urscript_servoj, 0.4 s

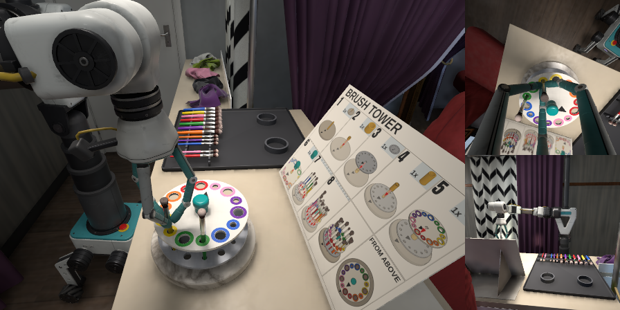R joints 115 78 -108 86 -87 91 98, 505 -497 126, 4 0 -100, 0 100 0, 5, tips 0 -7 199, 10 6 199, -7 4 199. Torso joints 329. Base. Camera 636 -796 466, -5 83 -56, 100 6 0
servoj([1.9995, 1.3538, -1.8883, 1.4995, -1.5101, 1.5864, 1.7044])
rq_move(248)
set_thumb([0.000, -0.007, 0.199])
set_index([0.010, 0.006, 0.199])
set_middle([-0.007, 0.004, 0.199])
set_torso([0.329])
set_base([0.000, 0.000, 0.0000])

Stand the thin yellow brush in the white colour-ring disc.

servoj([1.9984, 1.3504, -1.8898, 1.5014, -1.5163, 1.5873, 1.7091])
rq_move(244)
set_thumb([0.000, -0.009, 0.199])
set_index([0.011, 0.008, 0.199])
set_middle([-0.008, 0.005, 0.199])
set_base([0.000, 0.000, 0.0002])
